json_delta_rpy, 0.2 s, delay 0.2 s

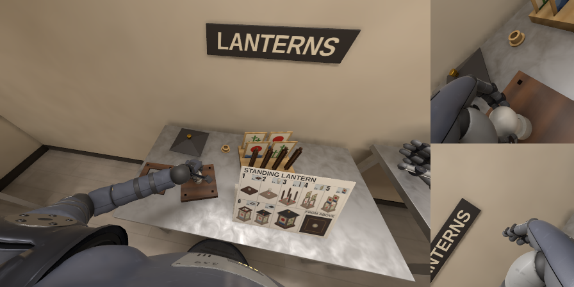R 409 -393 487, 66 75 -2, 75 -65 -8, 96, tips 15 -12 123, 21 106 124, 4 106 125, -13 107 122, -28 104 102. L 443 176 95, 0 1 -100, -100 3 0, 36, tips 15 -19 124, 23 -69 125, 7 -71 125, -10 -40 63, -21 -40 56. Base. Head 12 50. Camera 125 15 765, 62 13 -77, 21 -98 0

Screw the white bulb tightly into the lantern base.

{"left": {"position": {"x": -1.0, "y": -0.5, "z": 0.4}, "rotation": {"roll": 0.0, "pitch": -0.3, "yaw": -17.6}, "grip": 0.22, "thumb": {"thumb_x": 0.3, "thumb_y": -3.0, "thumb_z": -0.4}, "index": {"index_x": 0.6, "index_y": 1.1, "index_z": -0.1}, "middle": {"middle_x": -1.0, "middle_y": 1.3, "middle_z": -0.3}, "ring": {"ring_x": 0.1, "ring_y": 0.1, "ring_z": -1.7}, "little": {"little_x": -0.2, "little_y": -0.6, "little_z": -1.3}}}
